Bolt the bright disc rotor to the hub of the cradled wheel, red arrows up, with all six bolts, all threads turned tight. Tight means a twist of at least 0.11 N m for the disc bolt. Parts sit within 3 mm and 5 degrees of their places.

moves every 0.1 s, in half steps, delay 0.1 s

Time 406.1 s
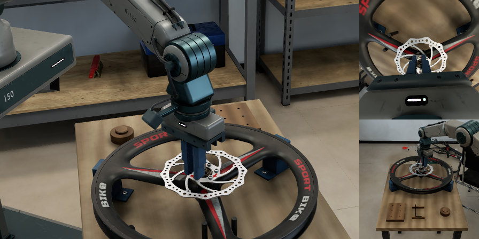C530 R502664475500600500422500562012e444578535

R491498502500400500500
R493498504500400500500
R494498505500400500500
R495500507500400500500
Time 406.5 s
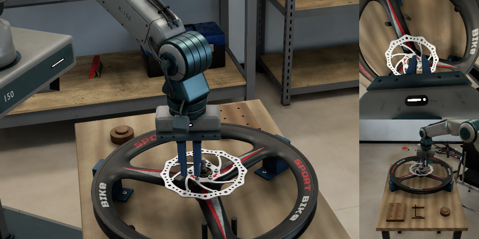C530 R501663475500600500400500494012e441575532

R497500505500400500500
R497500505500400500500
R498502507500400500500
R500502508500402500500
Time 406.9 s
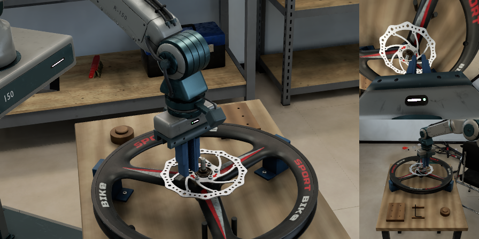C530 R500663477500600500430500429012e437574530

R501500510500402500500
R501500510500400500500
R502502509500402500500
R501502507500412500500
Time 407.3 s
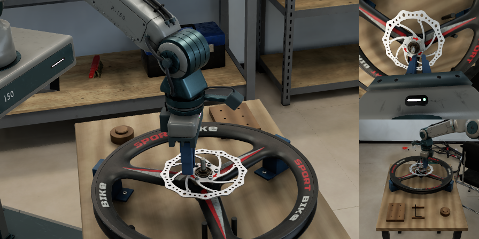C530 R500664479500600499495499400012e434573527

R501502507500424500500
R501500504500444500500
R501500504500462500500
R500500503500480500500
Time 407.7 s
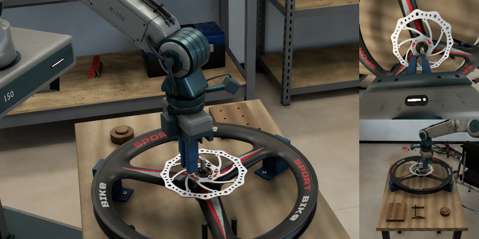C530 R500664480500600499548499412012e432573525

hold
hold
hold
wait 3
R501504499
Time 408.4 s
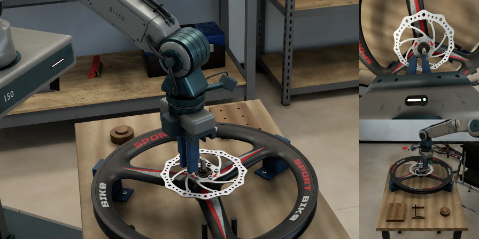C530 R500664480500600499555500417012e432573525

R501510499
R500512500
R500508500
hold
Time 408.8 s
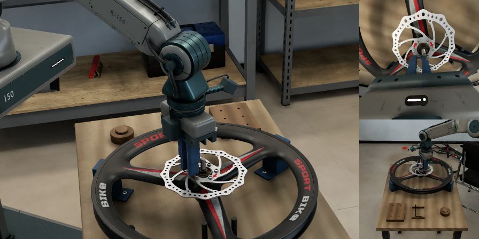C530 R500666480500600499555500417012e432574525

hold
R500500500500500500488
hold
hold
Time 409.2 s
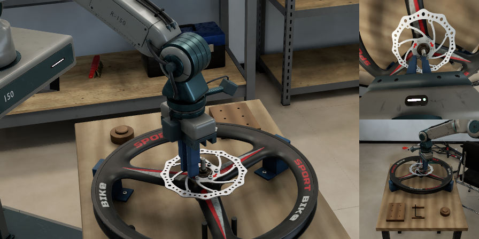C530 R500666480500600499555500417006e432574524

hold
R500500500500504500500
R500500500500522500500
R500500500500542500500e501500501
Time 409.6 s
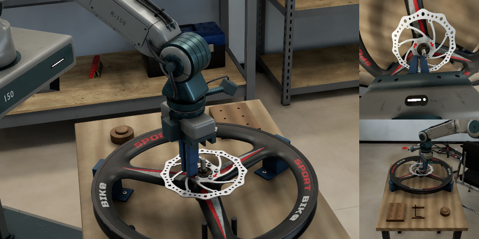C530 R500666480500600499553500415006e432574525

R500500500500554500500
R501500499500554500500
R500500500500486500500
hold
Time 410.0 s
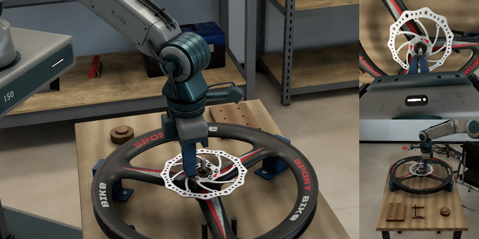C530 R500666480500600499523500403006e433574526

hold
hold
hold
R500500500500528500500
R500500500500556500500
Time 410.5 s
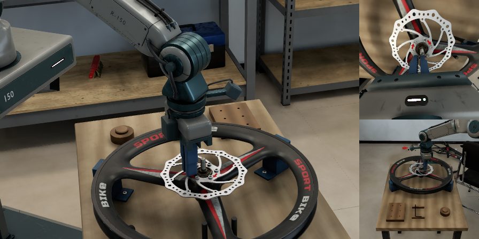C530 R500666480500600500538500408006e433574525

R500500500500570500500
R499500499500572500500
R499500499501570501500
R501500499501570501500
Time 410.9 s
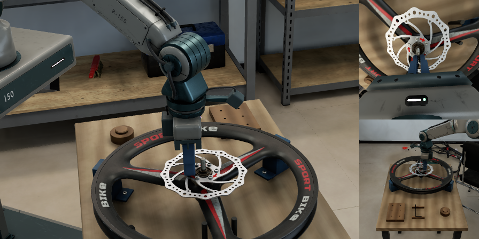C530 R500666480500600500494500400007e434573527

R501500499499570501500
R500500497499566501500
R499500499500542500500
R499500499500516500510
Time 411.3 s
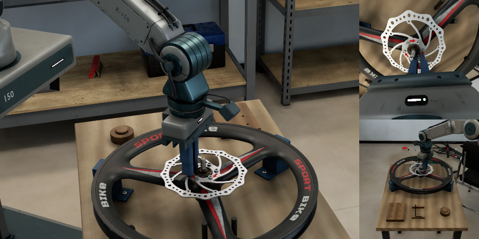C530 R500666480499600500447500415006e437573530

R499500499500502500506
hold
hold
R500498500
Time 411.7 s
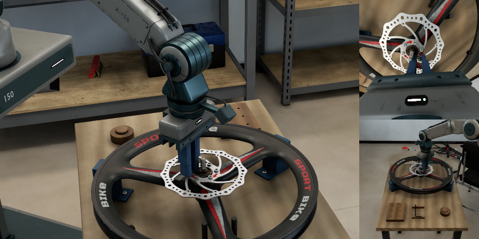C530 R500666480499600500441500419012e437573530

R497482500
R496462501500500500540
R497442503499500499540
R500432506499500499533
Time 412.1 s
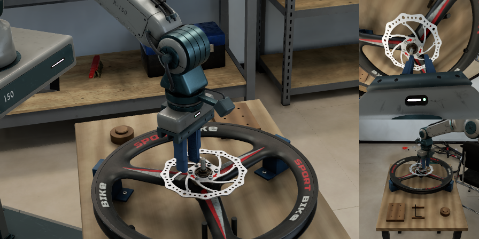C530 R500661480500600500441500419042e436571531

R505434512
R512444519
R512458519
R509472513
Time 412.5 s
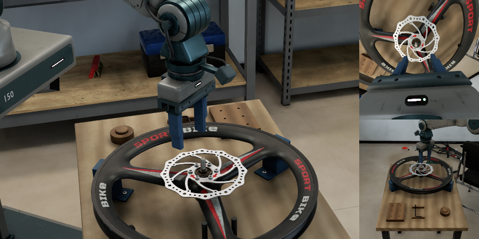C530 R501648483500600499441500419060e435565534

R505486506
hold
hold
hold
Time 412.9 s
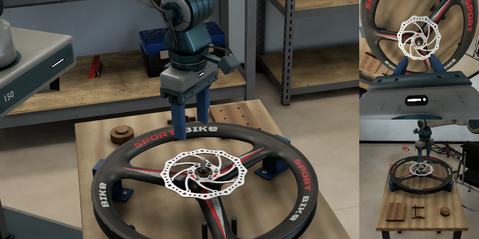C530 R502645484500600500441500419060e435563535

hold
hold
hold
hold
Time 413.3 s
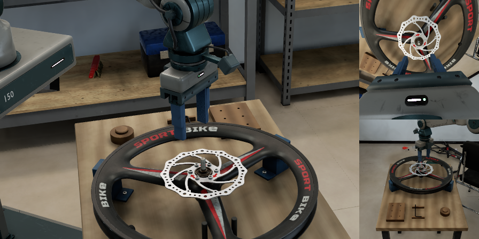C530 R502645484500600500441500419060e435563535

hold
hold
hold
hold
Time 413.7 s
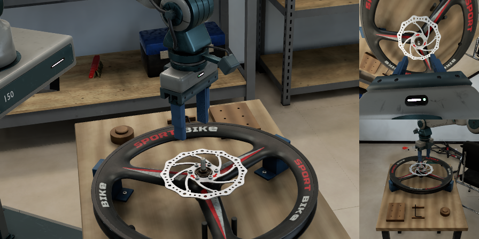C530 R502645484500600500441500419060e435563535

done
